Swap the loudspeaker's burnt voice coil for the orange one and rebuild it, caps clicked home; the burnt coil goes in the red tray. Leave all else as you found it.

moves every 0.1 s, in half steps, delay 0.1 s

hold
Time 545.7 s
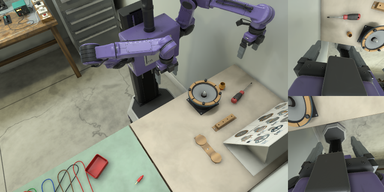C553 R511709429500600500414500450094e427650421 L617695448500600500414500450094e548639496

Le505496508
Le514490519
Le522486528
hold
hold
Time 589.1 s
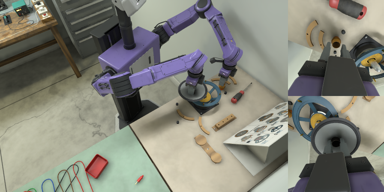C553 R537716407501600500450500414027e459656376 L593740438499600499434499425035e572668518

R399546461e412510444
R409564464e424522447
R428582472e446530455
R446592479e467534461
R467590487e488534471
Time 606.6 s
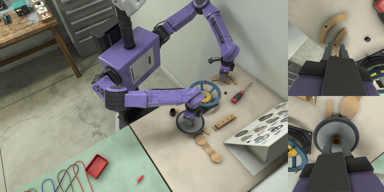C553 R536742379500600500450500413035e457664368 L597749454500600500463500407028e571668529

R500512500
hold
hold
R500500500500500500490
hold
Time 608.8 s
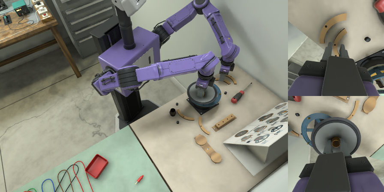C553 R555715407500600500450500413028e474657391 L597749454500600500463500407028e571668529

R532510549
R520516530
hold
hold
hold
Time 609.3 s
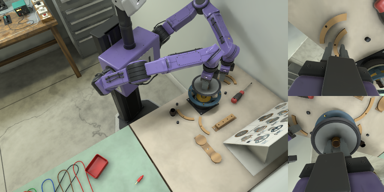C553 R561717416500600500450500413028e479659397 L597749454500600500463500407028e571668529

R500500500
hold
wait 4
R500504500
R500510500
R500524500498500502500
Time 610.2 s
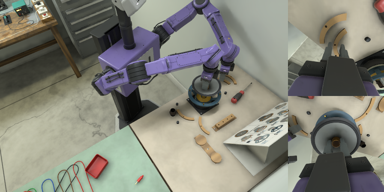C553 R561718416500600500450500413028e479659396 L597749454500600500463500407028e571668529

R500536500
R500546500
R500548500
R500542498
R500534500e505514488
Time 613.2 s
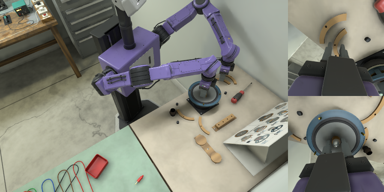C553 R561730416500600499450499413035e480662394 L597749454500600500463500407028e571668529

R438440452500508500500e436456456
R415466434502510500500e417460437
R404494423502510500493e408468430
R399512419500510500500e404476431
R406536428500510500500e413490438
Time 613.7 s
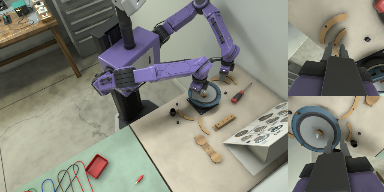C553 R543723402501600500445500417028e462653382 L597749454500600500463500407028e571668529

R419564437500512500500e433506444
R442590455502512502500e464520457
R468608475502510502500e497528470
R489602491500508502500e518530481
R498582500500506500500
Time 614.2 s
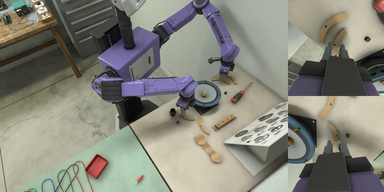C553 R531742392500600500438500422028e455657372 L597749454500600500463500407028e571668529

R500552500
R498526500
hold
R500502500
hold
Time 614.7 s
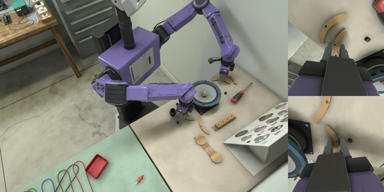C553 R531749392501600500437501423028e457659372 L597749454500600500463500407028e571668529

hold
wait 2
R500508502498502502500 L500508500500502500500
R500518504 L500516500
R500522504 L502520500
R500520502 L502518500
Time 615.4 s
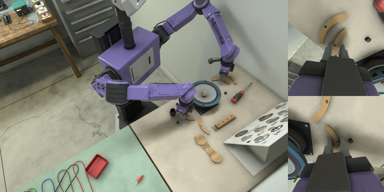C553 R531751393500600499436499423028e459660372 L597751454500600500462500407028e571669529

L500512500
hold
hold
R500500500500500500484 L500500500498502500484
hold
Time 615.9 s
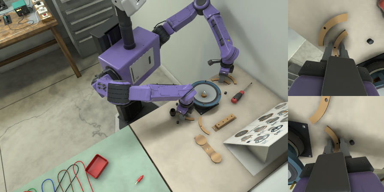C553 R531753393500600499436499423028e459660372 L597753454500600500462500407027e572669529

L500498500
hold
R500498500500500500496 L500496500500500498496
R500484500 L500480500
R500464500 L500456500
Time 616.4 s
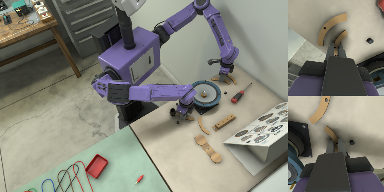C553 R531753393500600499436499423015e459660372 L597753454500600499461499408015e571669529

R500438500500494500500e478482502 L496428500502496500500e485480509
R502420502500486500500e476482502 L490406495500494502500
R508408503500478500500e480482504 L477396486500492502500
R520402504500474500500e491484509 L462396477500492500500
R536406507500470500500 L443410465502492500500
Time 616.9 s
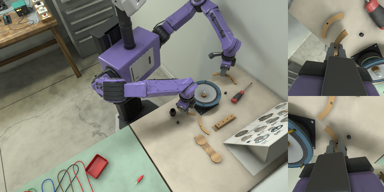C553 R532737393500600499443500417015e455656373 L595735453500600499465499406015e567662531

R551416508500470500500 L426428455502492500500
R571438512500470500500 L414452446500492502500
R585460515500472500500 L407472442500492502500e474460456
R589486516500472498500 L407492442500492502500e480468452
R581506515500476498500 L414508446500492502500e484476452
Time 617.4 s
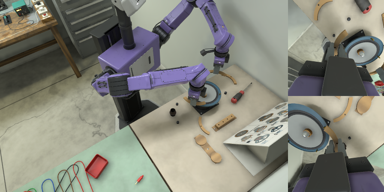C553 R546722396500600500464499407015e467658380 L577721442500600500471500404015e560652522

R555520509500482498500 L437522460
R532526505500488498500 L460528474498496500500
R514520501 L481522488498498500500
hold
R500504500
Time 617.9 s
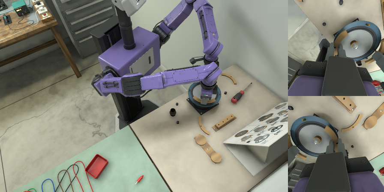C553 R556725397501600500475500403015e474663383 L566726435500600500475500403015e559650516

hold
hold
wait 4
R500502502 L500502500
R500504502 L500504498
R500510502 L500510498
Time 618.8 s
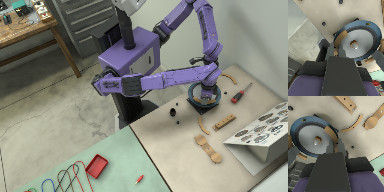C553 R556726397501600500475500403015e474663383 L566726435500600499475499403015e559650516

R500514502 L500514500
R500518502 L500518500
R502518502 L500520500
R502518500 L500518498
R500516502 L500516498
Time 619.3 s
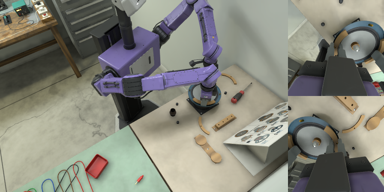C553 R556730398501600500475500403015e474664383 L566730434500600500475500403015e560650515

R500512502
L498506500
hold
hold
R500500502500500500513 L500502500500498500513
hold
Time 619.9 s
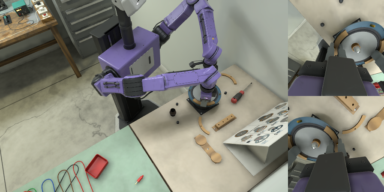C553 R556731398501600500475500403015e474664382 L566731434500600500475500403018e560651514

hold
hold
R500496498 L498496500
R500480496500504500500e496500498 L500478500500502500500
R499462492500510500500 L506460503500506500500
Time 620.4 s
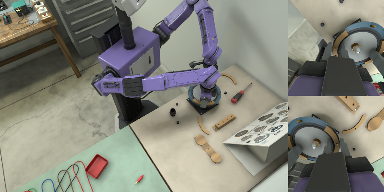C553 R556730398500600500474500403028e474664382 L566731434500600500475500403028e559650514

R496462478502522500500 L529452515500514500500e506506527
R493474463500532500500 L554458527500522500500e515518535
R492490451500540500500 L577474539500528500500e524530542
R493500447500542500500 L591488544500530500500e527534540
R491508447500542500500 L594498546500530500500e527538538
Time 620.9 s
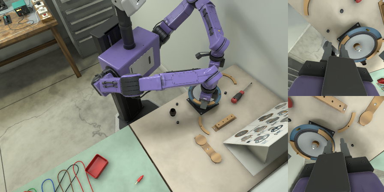C553 R555725390501600500452500412028e472662381 L578723440500600499459499409028e563654522

R490516449500542500500 L594506546500530500500e525540532
R490528455500542500500 L592516546502530498500e526542528
R493536461500542500500 L590524546502532498500
R495542467500540500500 L587536544500532498500
R494546473500540500500 L581548541500532498500
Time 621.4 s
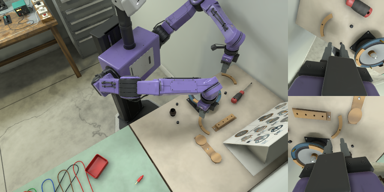C553 R553731380500600500426500433028e470662379 L599726451499600499438499421028e568664529

R496550480500542500500 L571564536500530498500
R497552484500542500500 L558576529500530498500
R499554488500542500500e508514497 L540584520500528500500e522548506
R499554492500540500500 L527580512500526500500e520544504
R498550496500536500500 L513566507500520500500
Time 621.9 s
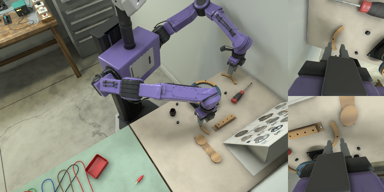C553 R553743376500600500408500460028e472665379 L611743457499600500422499438028e573674531

R498542498500528498500 L506546503500512498500
R498528500500518498500 L500526502500506498500
hold
hold
hold
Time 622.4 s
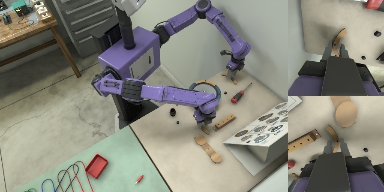C553 R553749376501600500404501473028e473666379 L612749457500600500418500442028e575677531

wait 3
R500510500500500502500 L500508500
R498518502 L502516500500502500500
R498524502 L502520500
R500518500 L502518498
R500512500 L500510500
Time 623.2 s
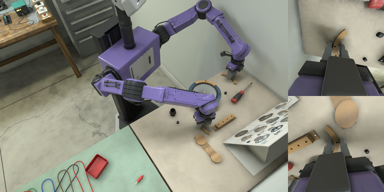C553 R552752376500600500404500473028e474667379 L612752457500600500418500443028e575677530

hold
hold
R500500500500500500484 L500500500500500500484
hold
hold
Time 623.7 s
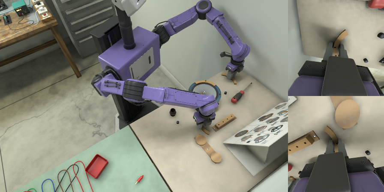C553 R553753376500600500404500473015e474668379 L612753457500600500418500443015e575678530

hold
R500496500 L500496500
R500478500500500500496 L500476500500500500496
R500454500500502500500 L498450498500502500500
R498424500500510500500e485474509 L495418494500514500500e492478503
R498402502500518500500e483466513 L487398485500528500500e488474497
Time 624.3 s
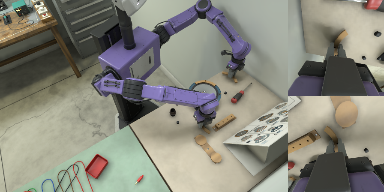C553 R553746376500600500403500475015e473665380 L612745457500600500417500445015e574675530

R497390506500524500500 L475392468500540500500e489468483
R495390514500526500500 L462398447500544500500e489460465
R490414545500526500500 L446418425500546500500e490460449
R481442579500526500500 L437438412500544500500e494466435
R477472604500528500500 L430460404500544500500e494474427
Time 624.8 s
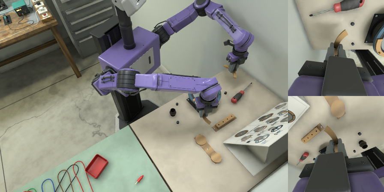C553 R551725383501600500400500494015e468655386 L603725444500600500403500475015e572667522

R474488614502528500500 L428476399500544500500e495482423
R474498616502528500500 L425488397498544500500
R474500616502526500500 L425496395498544500500
R474502612502526500500 L428504399498544500500
R477504602500524500500 L434510408498540500500e491508419
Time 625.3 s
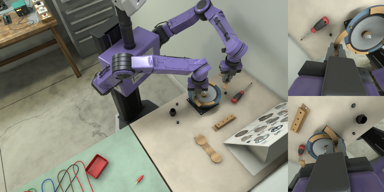C553 R545724409501600500401501516015e465645399 L587722421500600500400500510015e570664503

R483510579500518500500 L450520429498532500500
R489514555500512500500 L468528453498522500500
R494512528502506500500 L486522477
R497506512 L495512492
hold
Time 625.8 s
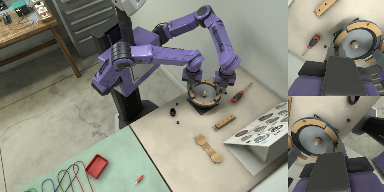C553 R542726421501600500403501525015e464643405 L580726411500600499403500525015e569666495

L500500500500500500500
hold
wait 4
R502502500 L500502502
R502504502 L500504502
R502510502 L502508500
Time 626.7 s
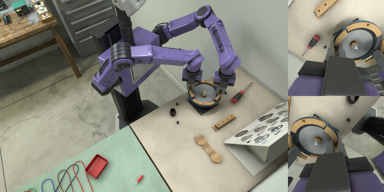C553 R543726421501600500403501525015e465643405 L580726411500600499403500525015e569666495

R502514500e506504495 L500514500
R500518500e509506493 L500518500
R502520500 L498520500
R502520500 L498518500
R502516500 L498516500
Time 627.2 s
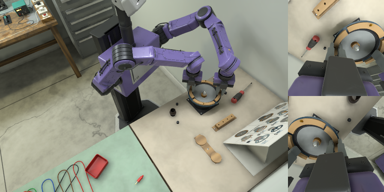C553 R543730421500600500403500525015e466644404 L580729411500600499403500525015e570667495

R502510498 L500512502
hold
hold
hold
R502502500500500500515 L498502500500500502515
hold
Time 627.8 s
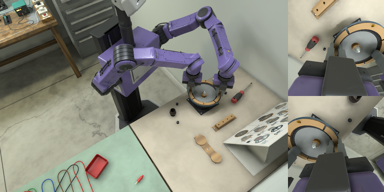C553 R543731421500600500403500525015e467644404 L580731411500600499403500525015e570668495

hold
L500498500
R498488500 L500484504
R498468500 L501458508500502498500
R482454494500494498500 L501446534500504498500
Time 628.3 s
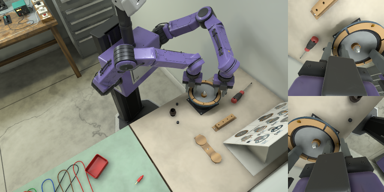C553 R543730421500600500403500525030e466644405 L580730412499600499403500525030e570667495

R455452486500484500500 L501454576500508500500e507486577
R432474478500478500500 L502478613500510500500e516500612
R420508475498474500500 L503500629500512500500e517516626
R426548476498474500500 L503528627502512500500e515530624
R441578481500474502500e481506460 L502556615502512500500
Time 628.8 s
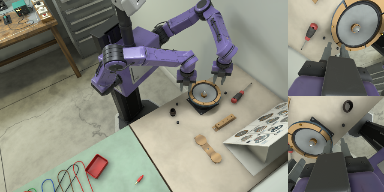C553 R531726417501600500401501511030e454639398 L580724431500600499405501532030e572667518

R461590487500474502500e507516466 L500582590502512502500
R479592492500476502500e524522474 L501604560502512502500
R488580495500480500500e529522484 L501604534502512500500
R494562497500486500500e527518490 L499584514
R496538498500492500500 L498554504500506500500
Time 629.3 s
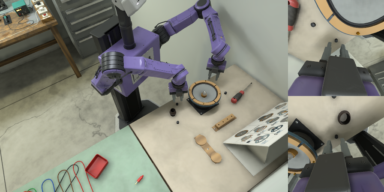C553 R524744414501600500400501493030e458643393 L580743447500600499409500541030e575678531

R498518500 L498526500500502500500
hold
hold
L500500500
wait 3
R500512500 L500512500
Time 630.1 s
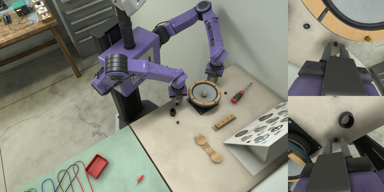C553 R524748414500600500400500491030e459644393 L580748447500600500409500542030e576680530

R502524500 L500524500502500500500
R502530500 L500530500
R502526500 L502526500
R500516502
L500506500
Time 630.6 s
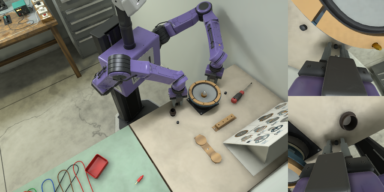C553 R524753414500600500400500491030e462646393 L580753447500600501409500542030e576681529

hold
R498500500500500500470 L498500500500500500470
hold
hold
hold
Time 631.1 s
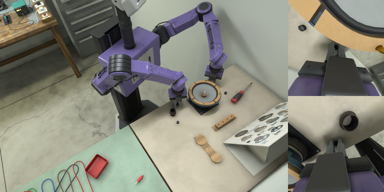C553 R524753415500600500400500491013e462646393 L580753447500600500409500542013e576681529

R500496500 L500496500
R500486500 L500480500
R500470500 L500456500
R500452500500504500500 L500428496500496500500
R500436500500508500500e470484499 L499406490500494500500
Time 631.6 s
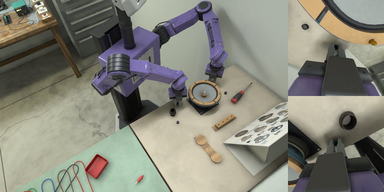C553 R524749415500600500400500491013e460644394 L580747447500600500409500541013e575678530

R504424502500516500500e466480503 L498396476500492500500e488458481
R510418503500522500500 L500398458500490500500e487454463
R520416506500524500500 L500412434500488500500e488452435
R531420511500524500500 L501428414500488500500e487454415
R547434516500524500500 L499452396500490500500
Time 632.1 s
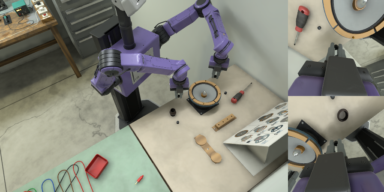C553 R527731416501600500400501507013e454640397 L581725437500600500406500534013e572668520

R560452521500524500500 L500472388498490500500
R564474524502524500500 L499494390498490500500
R560492523500520500500 L501508400498490500500
R545506516500514500500 L500522426498492500500
R529514511500508498500 L502528454
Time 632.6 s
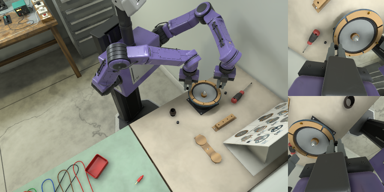C553 R540725420500600499403500523013e463642405 L580723414499600501404499527013e569665496

L502524480
L501512494498498498500
hold
L500500500
hold
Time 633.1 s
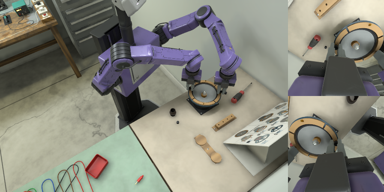C553 R542726421501600500403501525013e464642405 L581726411500600499403500525013e569666494

hold
hold
R500500500
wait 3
R500502502 L500502500
R500508502 L498506500
R500512500 L498512500e506510501
R500516500 L500516500
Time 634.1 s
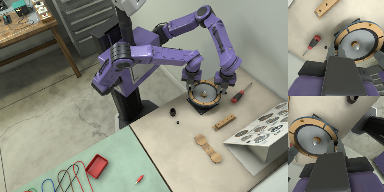C553 R542727421501600500403501525013e465643405 L581727411500600500403500525013e569666494

R502516500 L500518500
R500518500 L500518500
R500520500 L500520500
R500526500 L500526500
R500534500 L500534500
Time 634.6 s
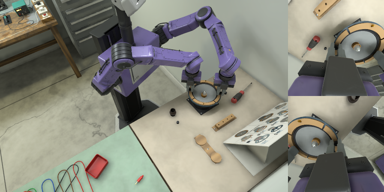C553 R542729421502600500403502525013e465643405 L581729411501600499403501525013e570667494

hold
hold
R500520500e507508493 L500522500
R500510500 L500514500
R500502500 L500506500
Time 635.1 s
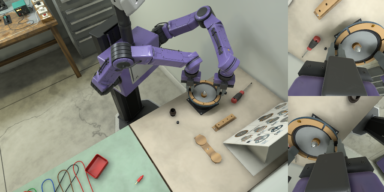C553 R542730421502600499403502525013e466643405 L581729411501600498403502525013e570668494

R500496500 L500498500
R500494500
hold
hold
hold
hold
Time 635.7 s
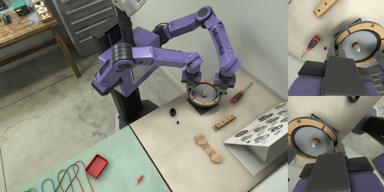C553 R542730421501600500403501525013e465643405 L581729411500600500403500525013e569667494

R500496500500500500517 L498496500500500500517
hold
R498498500 L498498500
hold
R498488498500498500500 L502492500
